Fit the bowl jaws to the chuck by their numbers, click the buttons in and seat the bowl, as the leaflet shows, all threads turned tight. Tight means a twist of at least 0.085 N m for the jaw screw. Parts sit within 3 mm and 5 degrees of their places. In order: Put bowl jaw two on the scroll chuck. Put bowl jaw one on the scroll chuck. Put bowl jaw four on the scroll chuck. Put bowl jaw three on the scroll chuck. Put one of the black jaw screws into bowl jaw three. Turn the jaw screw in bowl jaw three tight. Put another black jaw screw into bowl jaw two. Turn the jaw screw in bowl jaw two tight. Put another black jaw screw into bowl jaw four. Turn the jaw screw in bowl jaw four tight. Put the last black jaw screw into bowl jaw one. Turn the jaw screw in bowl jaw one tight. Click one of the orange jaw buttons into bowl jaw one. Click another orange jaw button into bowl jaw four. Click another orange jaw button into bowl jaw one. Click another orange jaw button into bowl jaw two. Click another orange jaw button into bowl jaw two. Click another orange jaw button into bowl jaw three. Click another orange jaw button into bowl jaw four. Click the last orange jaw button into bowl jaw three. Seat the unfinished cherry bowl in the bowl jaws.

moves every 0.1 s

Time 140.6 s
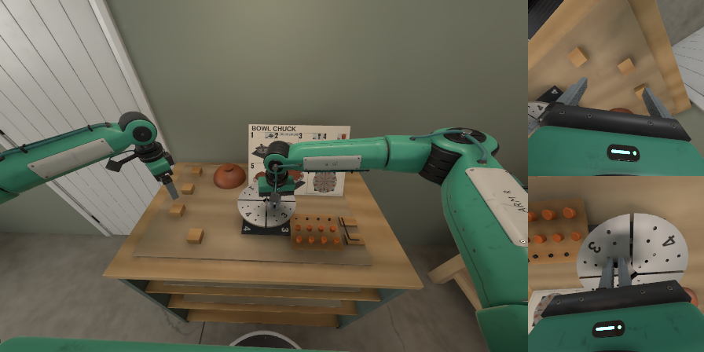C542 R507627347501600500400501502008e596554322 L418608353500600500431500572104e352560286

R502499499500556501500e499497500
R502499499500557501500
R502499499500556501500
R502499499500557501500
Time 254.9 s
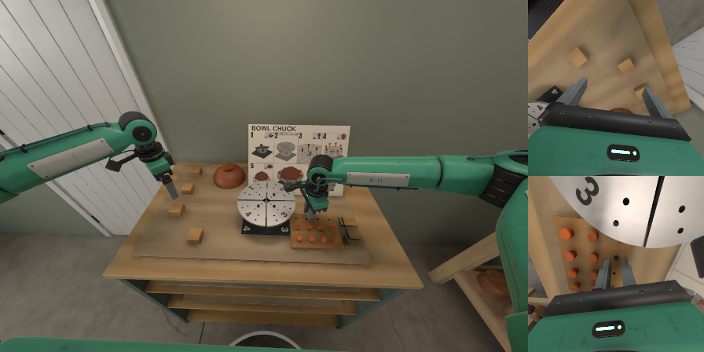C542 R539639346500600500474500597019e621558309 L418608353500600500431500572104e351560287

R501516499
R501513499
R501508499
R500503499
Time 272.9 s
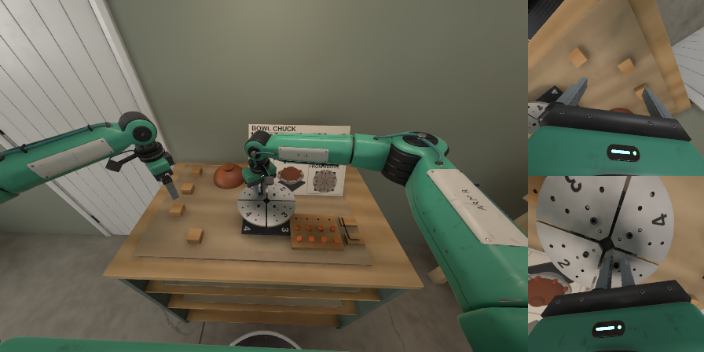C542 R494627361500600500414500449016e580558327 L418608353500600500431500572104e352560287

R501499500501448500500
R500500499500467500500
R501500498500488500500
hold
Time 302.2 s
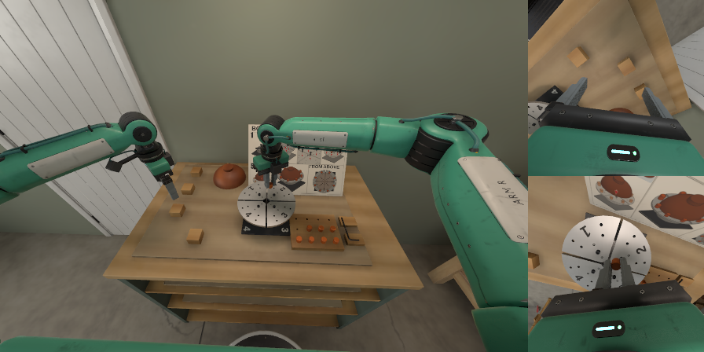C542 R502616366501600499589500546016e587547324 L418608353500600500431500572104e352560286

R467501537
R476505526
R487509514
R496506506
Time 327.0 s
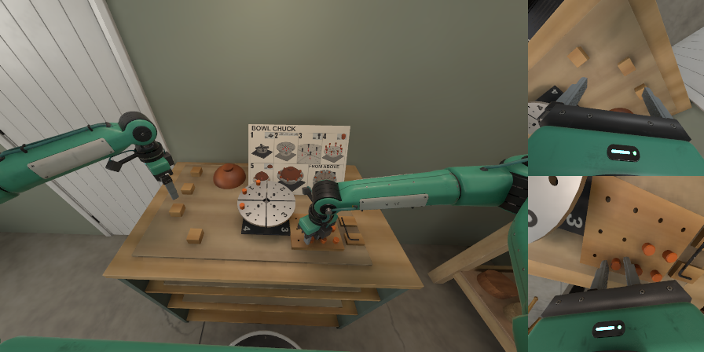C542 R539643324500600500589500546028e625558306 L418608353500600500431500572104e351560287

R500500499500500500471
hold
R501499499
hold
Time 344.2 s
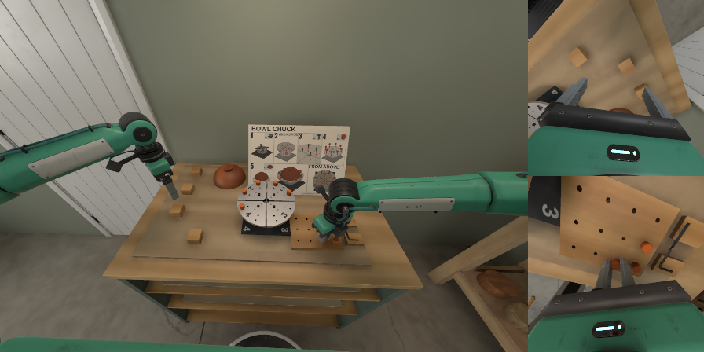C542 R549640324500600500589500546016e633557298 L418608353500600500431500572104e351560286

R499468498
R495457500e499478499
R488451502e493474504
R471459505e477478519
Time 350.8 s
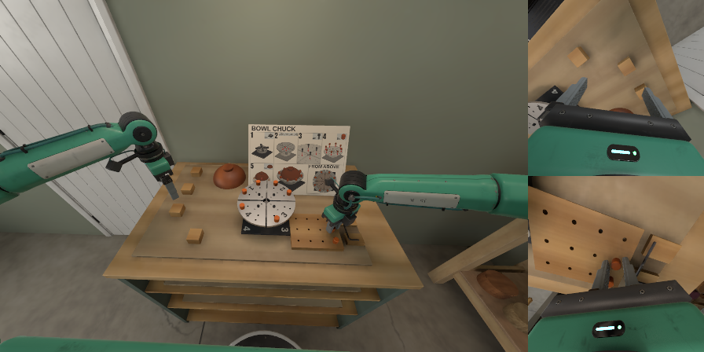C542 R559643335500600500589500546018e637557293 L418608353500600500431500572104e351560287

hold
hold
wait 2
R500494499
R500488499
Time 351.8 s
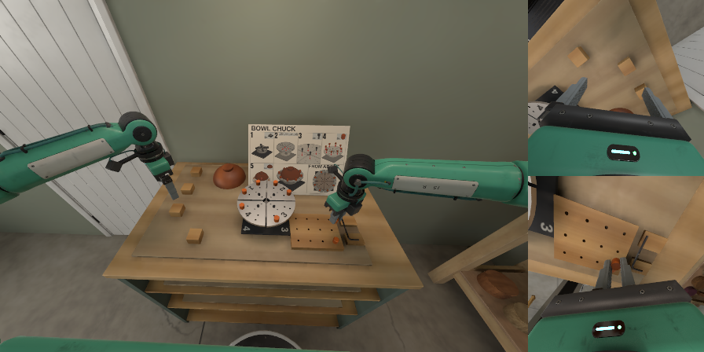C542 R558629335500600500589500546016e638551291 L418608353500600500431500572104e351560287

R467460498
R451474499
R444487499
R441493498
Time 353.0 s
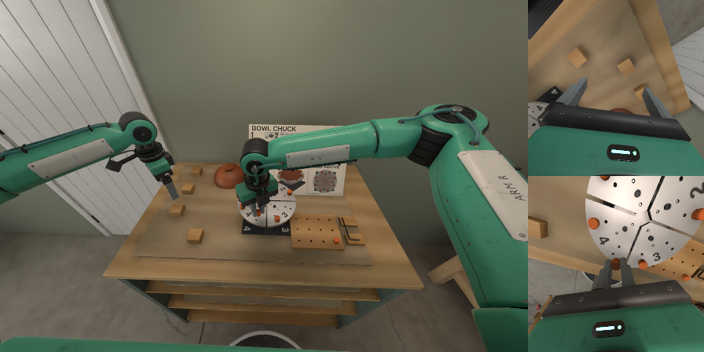C542 R493618333501600500589499546016e585543325 L418608353500600500431500572104e352560286

R495505499
R500501499
hold
hold
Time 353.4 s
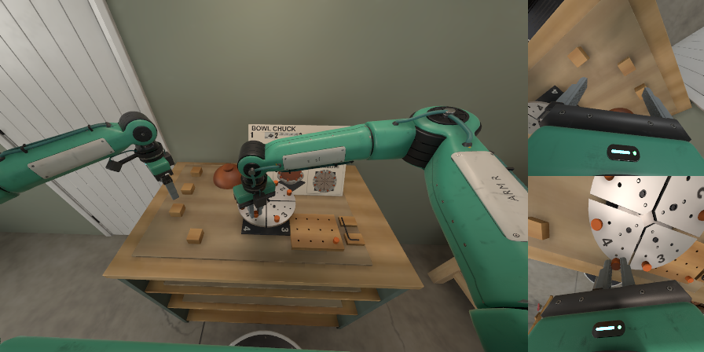C542 R491619333500600500589500546016e582544325 L418608353500600500431500573104e352560287

R501505500
R501511501
R501512500
R501509499
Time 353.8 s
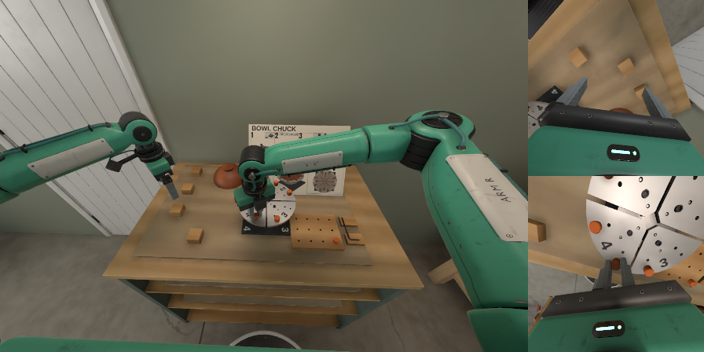C542 R491623333500600500589500546016e582546326 L418608353500600500431500572104e352560286

R501508499
R501508499
R501510499
R501514499
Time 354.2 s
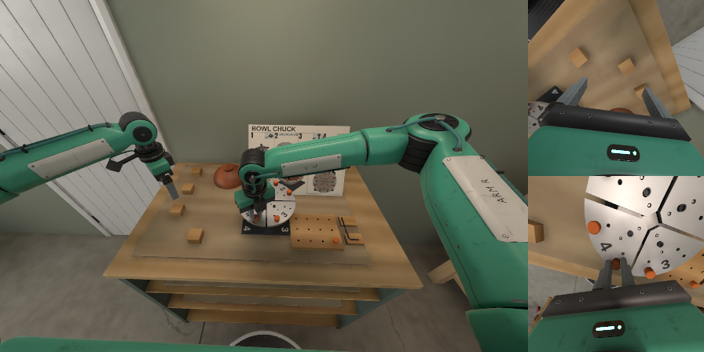C542 R491625334500600501589500546016e582548326 L418608353500600500431500572104e352560287

R501513499
hold
hold
R501504499
R501499499
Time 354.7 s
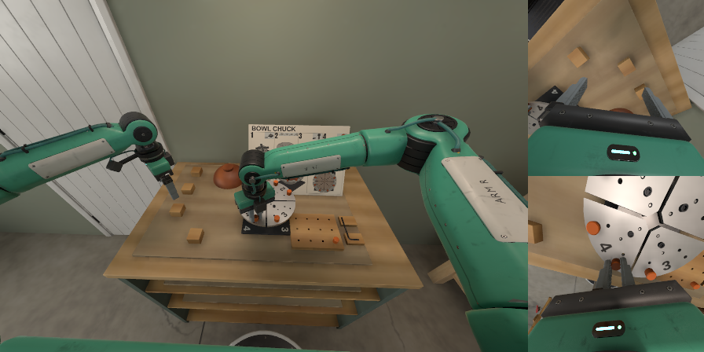C542 R491626334500600500589500546016e582548326 L418608353500600500431500572104e352560287

hold
R501498499
hold
hold
R501498499500500500512
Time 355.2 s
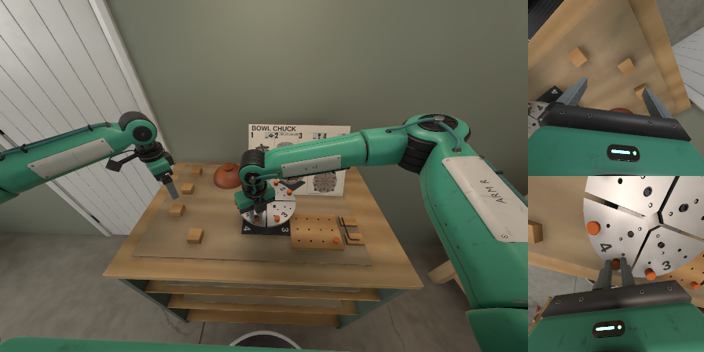C542 R492626333500600500589500546016e582548326 L418608353500600500431500572104e352560287

hold
hold
hold
R501498499
R502489499
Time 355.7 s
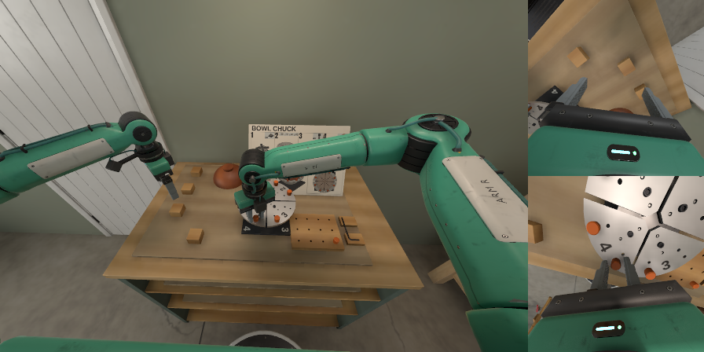C542 R492625334500600500589500546028e582548326 L418608353500600500431500572104e352560286

R507481498
R527484495
R549491492e546492485
R561497490e557495479
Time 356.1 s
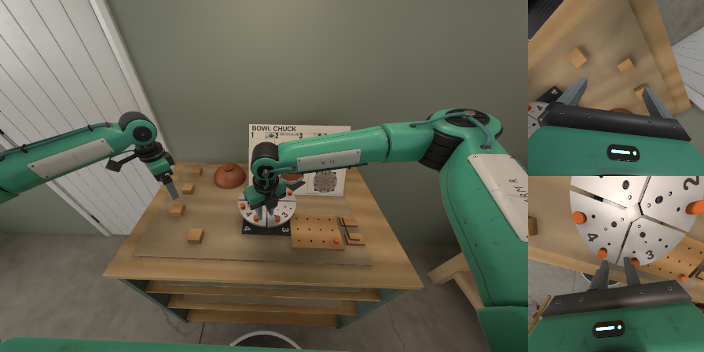C542 R499620332500600500589500546028e593544322 L418608353500600500431500572104e352560286

R564499489e557500475
R563500489e556502471
R562500490e556503466
R562500490e555503461
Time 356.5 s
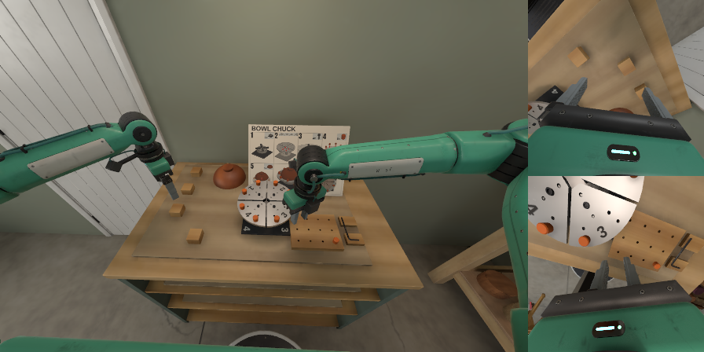C542 R529619328500600500589500546028e618544309 L418608353500600500431500572104e351560286

R562500489e551503457
R561504490
R554511491
R537522494
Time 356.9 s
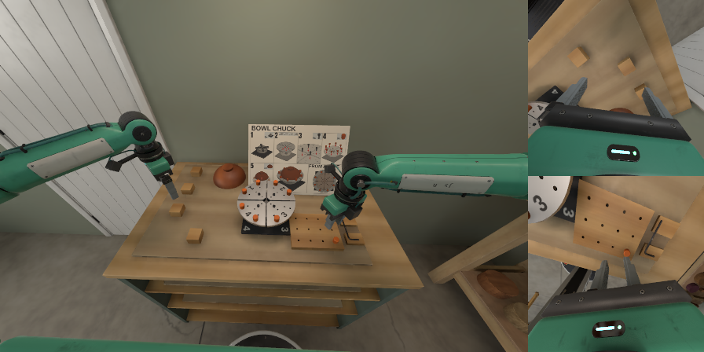C542 R554621324499600500589501546028e639547290 L418608353500600500431500572104e351560287

R520532496
R507531499e501512501
R502525499
R500513499
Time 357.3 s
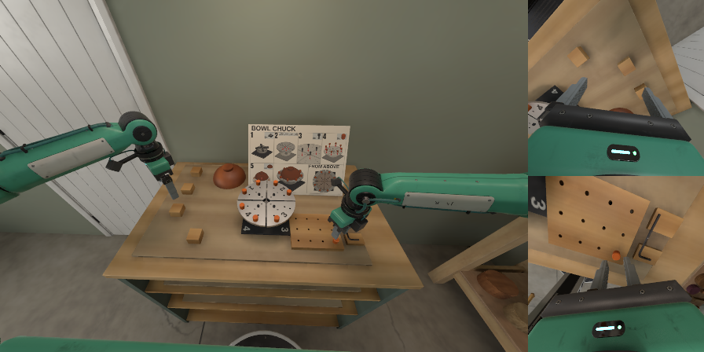C542 R559634323500600499589501546028e641553288 L418608353500600500431500572104e351560287

hold
R500499499
hold
R500500499
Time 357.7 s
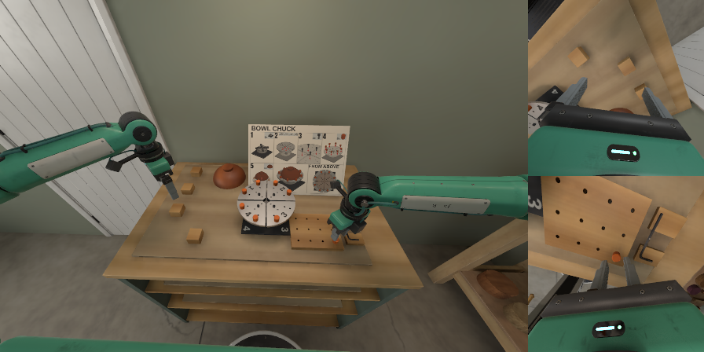C542 R559635323500600499589501546028e641553288 L418608353500600500431500572104e351560287

R500507499
R501514499
R501516499
R500515499
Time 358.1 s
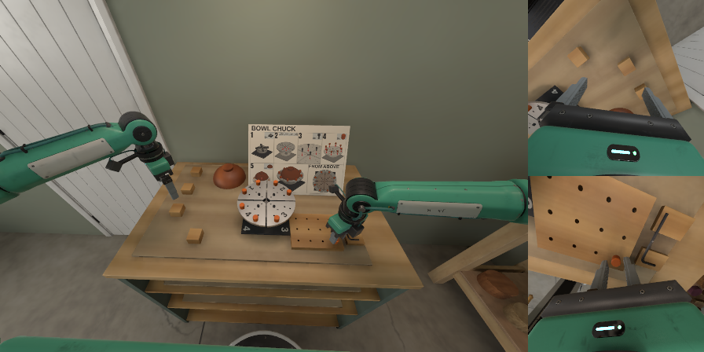C542 R559641323500600499589501546028e641556289 L418608353500600500431500572104e351560287

R500510499
R501505499
hold
hold
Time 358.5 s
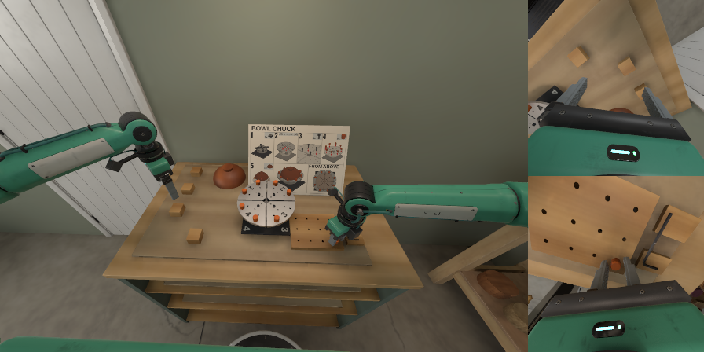C542 R559643323500600499589501546028e641557289 L418608353500600500431500572104e351560287

R500499499501500500471
hold
hold
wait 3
R500494499
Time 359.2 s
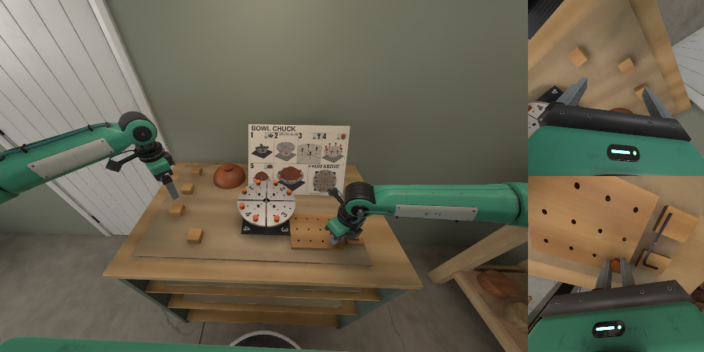C542 R559643323500600500589500546016e641557289 L418608353500600500431500572104e351560287

R500487499
R500476499e499487499
R499466500
R494455503
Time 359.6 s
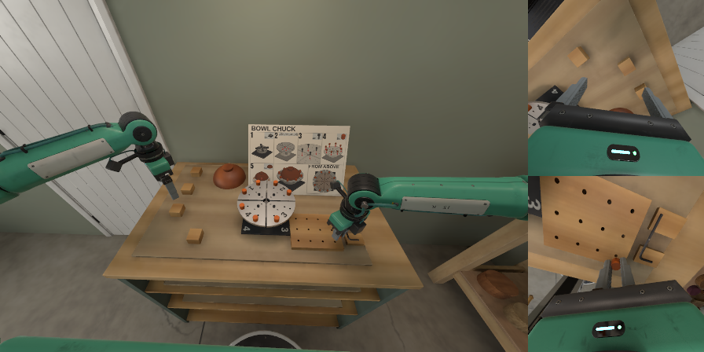C542 R559634323500600500589500546016e641553288 L418608353500600500431500572104e351560287

R486450507
R471459516
R458475524e463483539
R450489529e455488544
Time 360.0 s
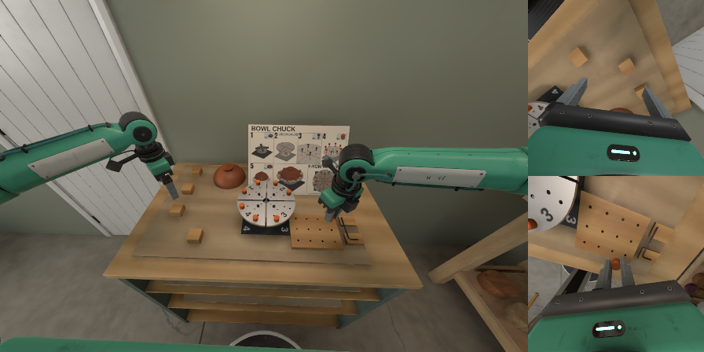C542 R550618329500600500589500546016e632545297 L418608353500600500431500572104e351560287

R448495530e452493542
R450498528
R454499525500500501500
R468504518
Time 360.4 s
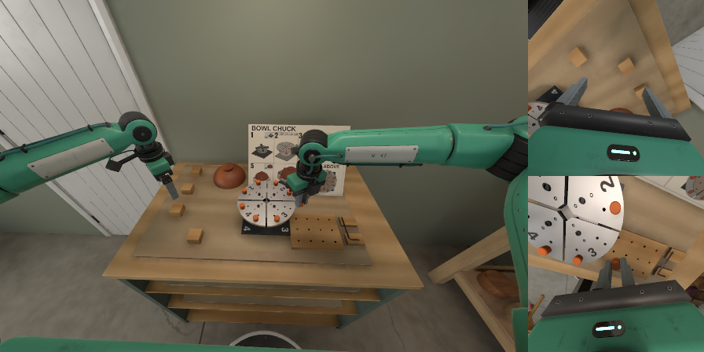C542 R526616343501600499589500546016e613543313 L418608353500600500431500572104e352560286

R483509510
R494507504
hold
hold
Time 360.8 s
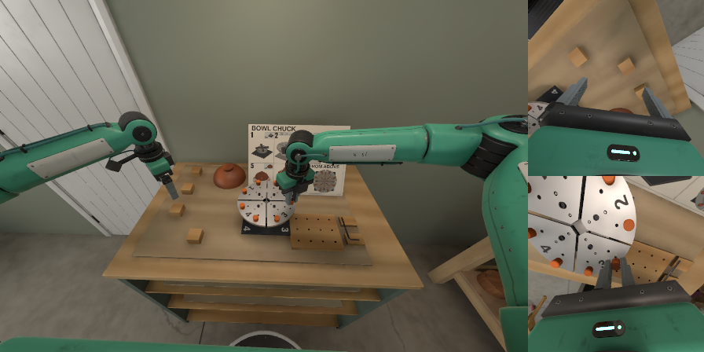C542 R521619346500600500589500546016e608544316 L418608353500600500431500572104e352560286

hold
R501506498
R501512497
R501512497
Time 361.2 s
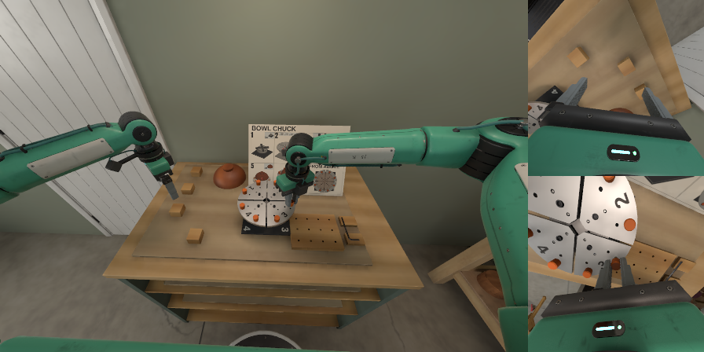C542 R522622345500600500589500546016e608546316 L418608353500600500431500572104e352560286

R501509498
R501508499
R501508499
R501510499
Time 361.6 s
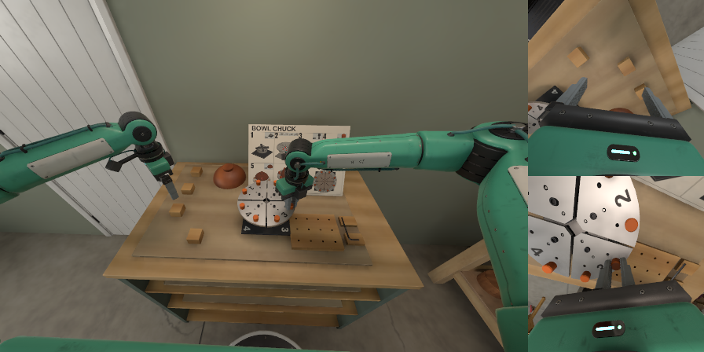C542 R521625345500600500589500546016e608548316 L418608353500600500431500572104e352560287

R501513499
R501511499
hold
hold
R501504499
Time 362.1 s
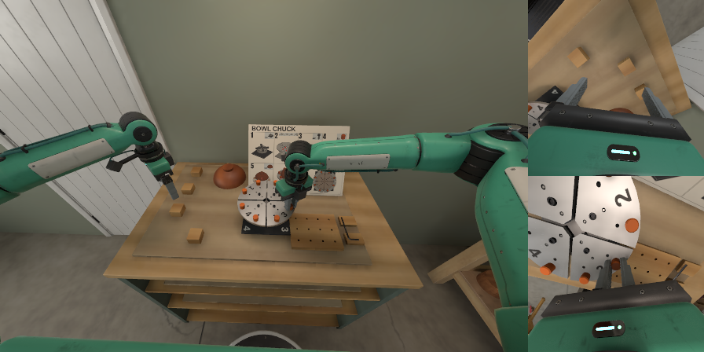C542 R521626346500600500589500546016e607549317 L418608353500600500431500572104e352560287

R501500499
R501499499
hold
hold
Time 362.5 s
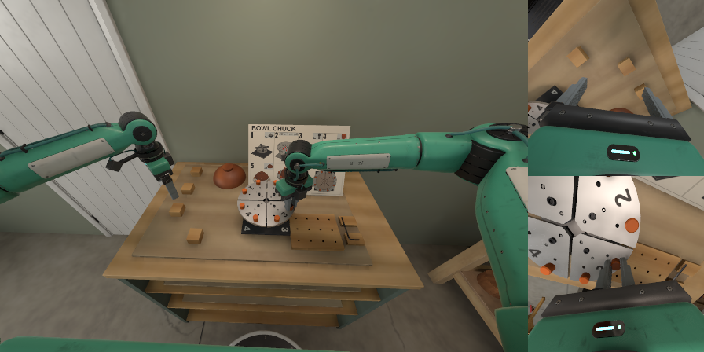C542 R521626345500600500589500546016e608548316 L418608353500600500431500572104e352560287

hold
R501499499500500500512 L506500507500500500497
R501497499 L512502518500500500492
R501490499 L521505532
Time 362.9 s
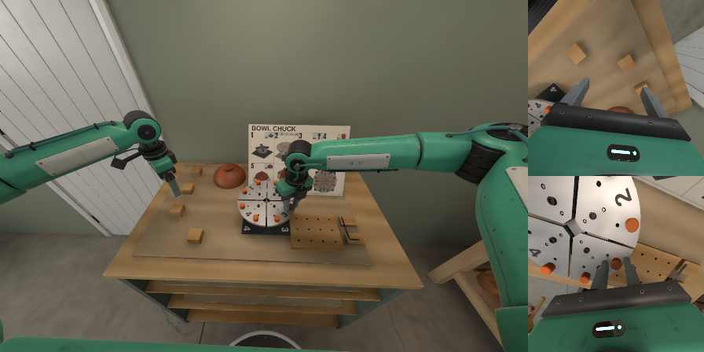C542 R522625345500600500589500546028e608548317 L420608357500600500431500572096e354560290

R502480499e500487498 L527507542500500500495
R505468499 L530508548
R510462499 L530508549501500500494e542501542
R525469501 L531508550e545499540
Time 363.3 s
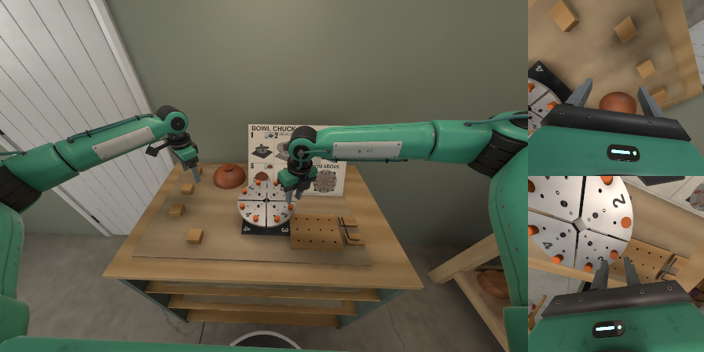C542 R523614345500600500589500546028e610541314 L432612376500600499431501573085e369562307

R541481502 L531507550501500500494
R550491503 L532507550
R552496504e534501475 L532507550501500500495
R551499504 L530508549
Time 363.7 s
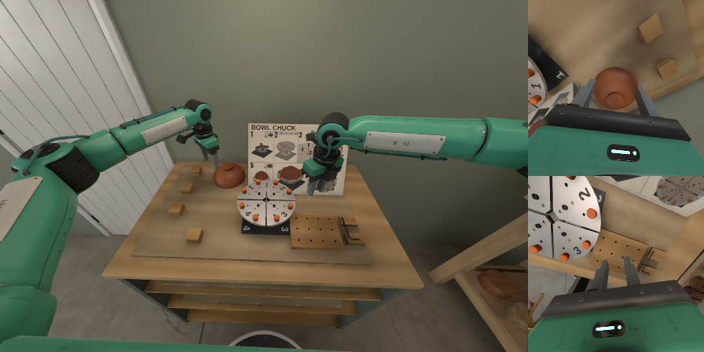C542 R542608347500600500589501546028e624540303 L445616398501600499431501573074e390562322

R549499504 L526508544
R549500503 L517512528
R550499503 L508515513
R548499503e521503475 L501510503
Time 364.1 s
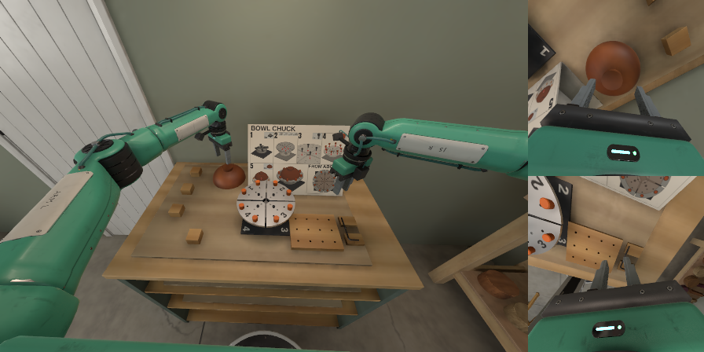C542 R563608349499600499589501547028e636544291 L453621411500600499431501573074e408565328

R545499503e518503477
R535498502501500499500
R524499501
R511499501
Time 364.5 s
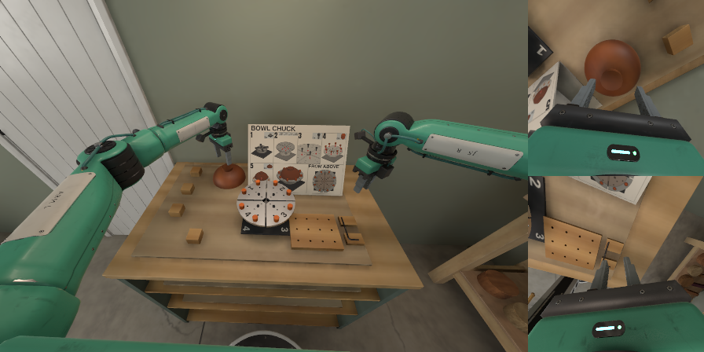C542 R578608351499600500589500546028e643545282 L453622412500600500431501573074e408565329

hold
hold
hold
hold
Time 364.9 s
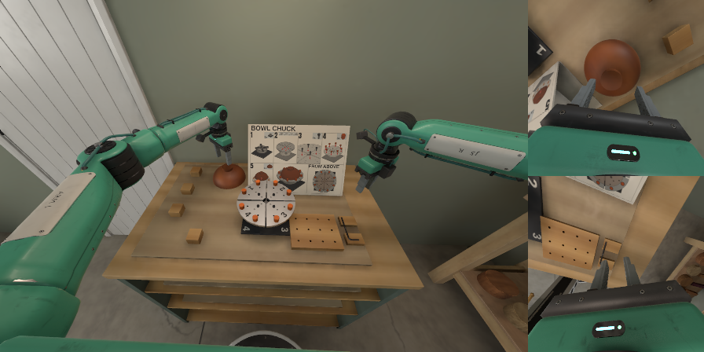C542 R580608351500600500589500546028e644545282 L453622412500600500431501573074e408565329

hold
L498499498
R498499499
hold
L499500499
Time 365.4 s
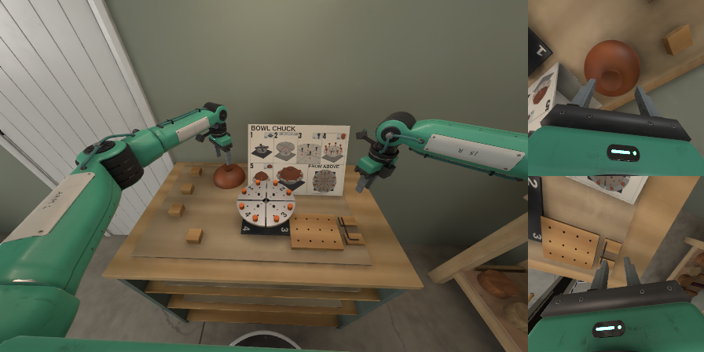C542 R580608351500600500589500546028e643545282 L453622412500600500431501573074e408565329

hold
hold
L502505498
L505512497
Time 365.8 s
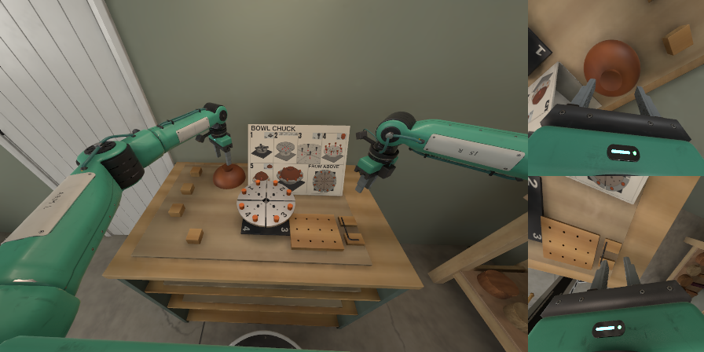C542 R580608351500600500589500546028e643545282 L453623412500600500431501573074e408566329

L506519497
L506520497
L503517498
L501513498
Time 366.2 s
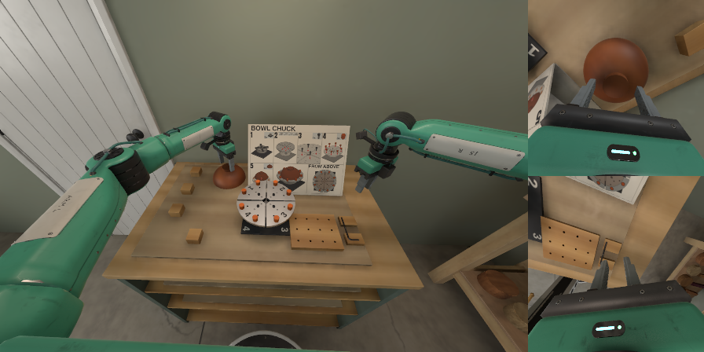C542 R580608351500600500589500546028e643545282 L455632411500600499431501573074e410570329

L499507499
hold
L499500499
L499499498500500500460
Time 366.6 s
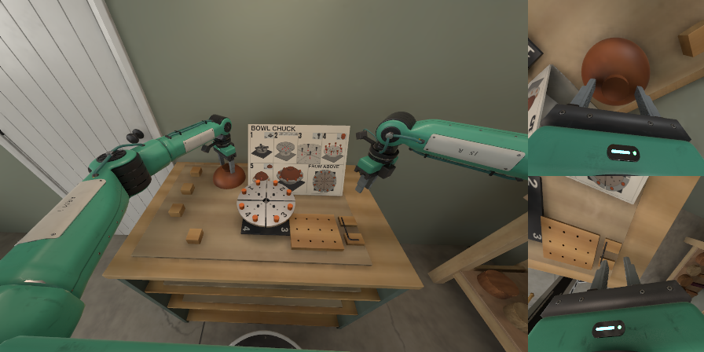C542 R580608351500600500589500546028e643545282 L456634411500600500431501573074e410571329

L499499498500500500460
L499499499500500500460
L499499499501500500490
L499499499501500500490
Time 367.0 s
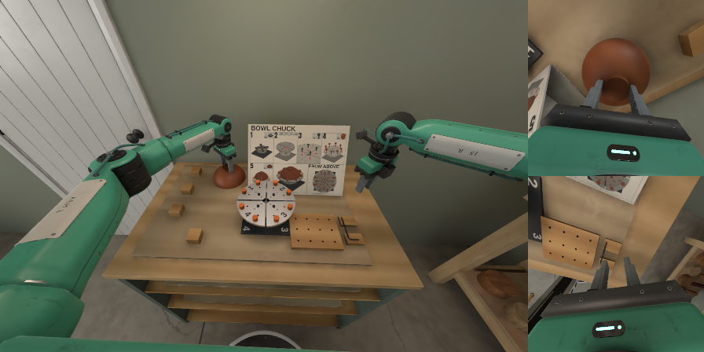C542 R580608351500600500589500546028e643545282 L455634411500600500431500573049e410571329

L499500499500500500490
hold
L500499498
hold
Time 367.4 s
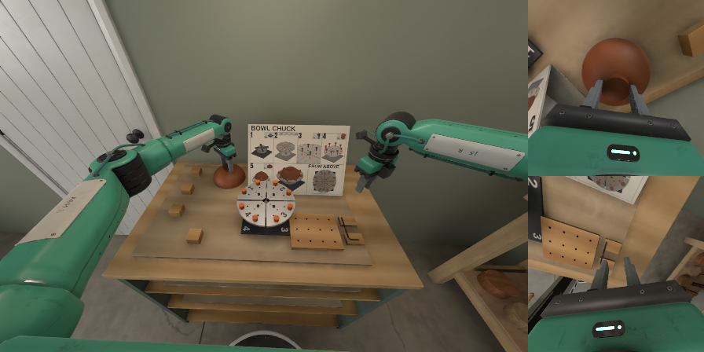C542 R580608351500600500589500546028e643545282 L456634411500600499431501573049e410571329

hold
hold
L499489499e503492501
L499477499
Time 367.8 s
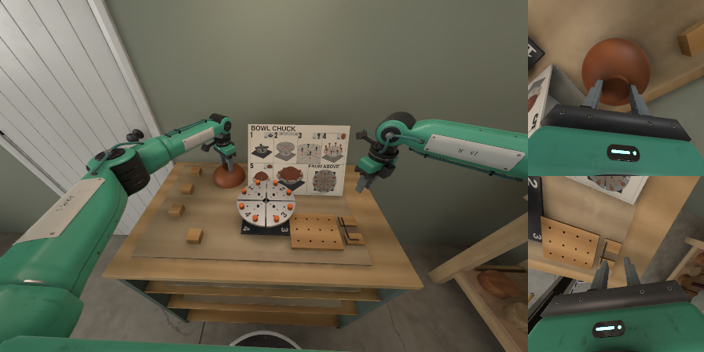C542 R580608351500600500589500546028e643545282 L455631411500600500431500573049e410570329

L499466499
L500461498
L499453497
L498448493
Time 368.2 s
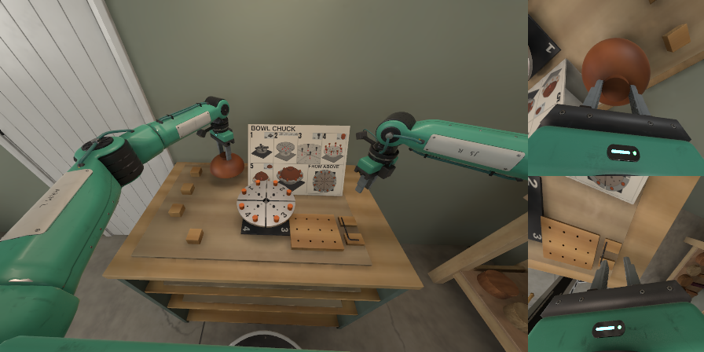C542 R580608351500600500589500546028e643545282 L455614411500600500431500573049e408563329

L492454480e480477493
L486466465
L484481453
L490492447
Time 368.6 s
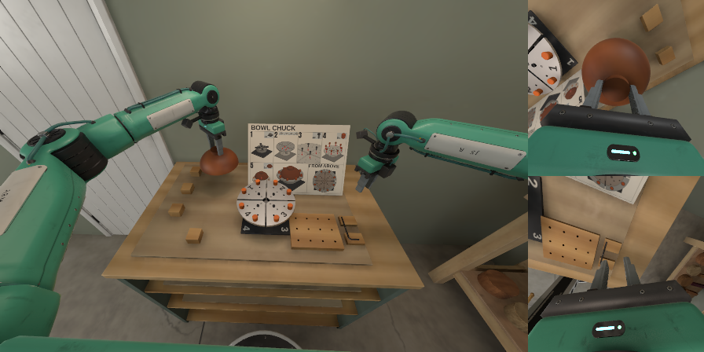C542 R580608351500600500589500546028e644545282 L451601396500600501431500573049e394555323

L507499449
L525500452
L538500459e505500503
L545500465e516498509
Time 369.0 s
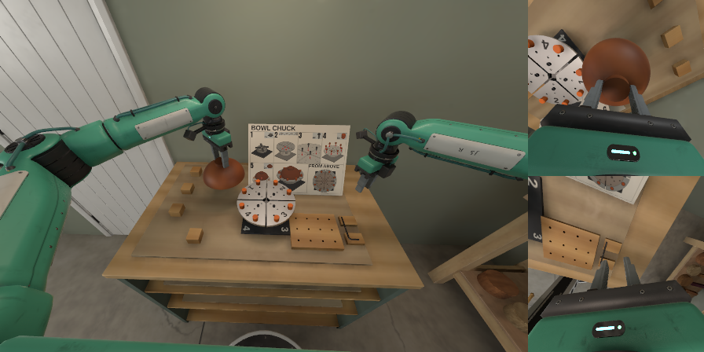C542 R580608351500600500589500546028e644545282 L462601377500600500431500573049e386556320

L548500469e521500511
L548501470e525500512
L548500471
L548498472
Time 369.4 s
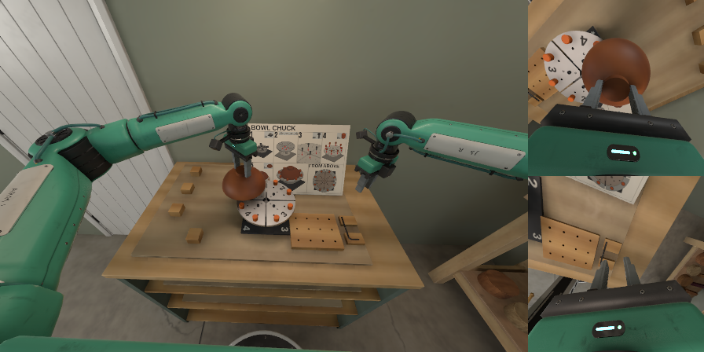C542 R580608351500600500589500546028e643545282 L483601364500600500431500573049e396555324

L547498472
L543500473
L532503480
L519506488
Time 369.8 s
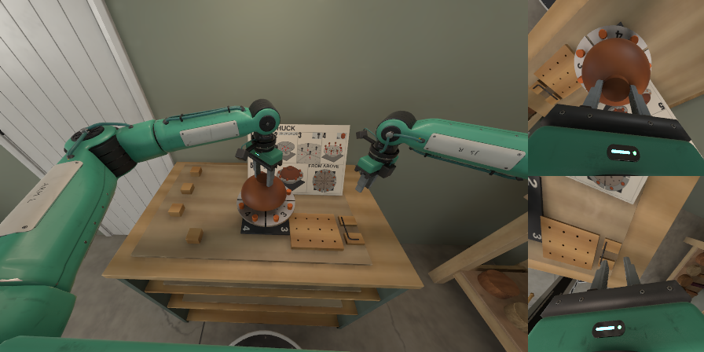C542 R580608351500600500589500546028e643545282 L499602355500600500431500573049e408556329

L507504495
hold
hold
hold
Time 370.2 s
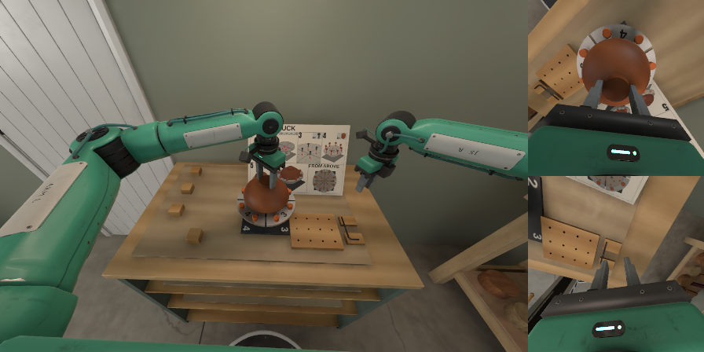C542 R580608351500600500589500546028e643545282 L501603354500600500431501573049e410557329

L499504499
L498510499
L498511499e499505500
L498509500e500503500
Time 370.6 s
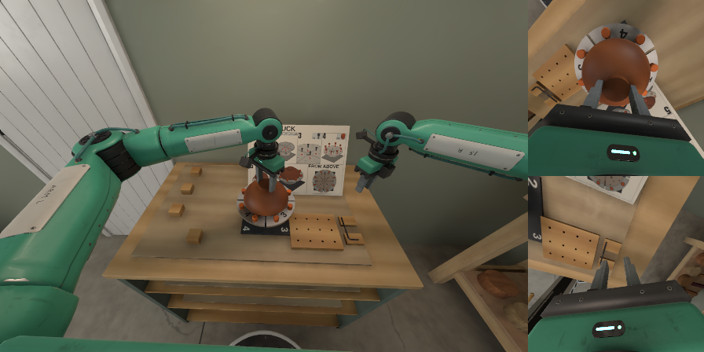C542 R580609351500600500589500546028e643545282 L500608354500600499431501573049e410559329

L499510499e500504500
L499511498
L499507499
L499504499
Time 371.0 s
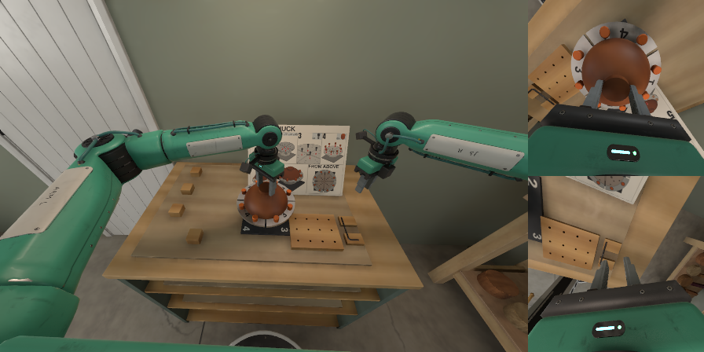C542 R580608351500600500589500546028e643545282 L500612354501600499431501573049e410561329

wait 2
L499501499
hold
L499501499500500500525
hold
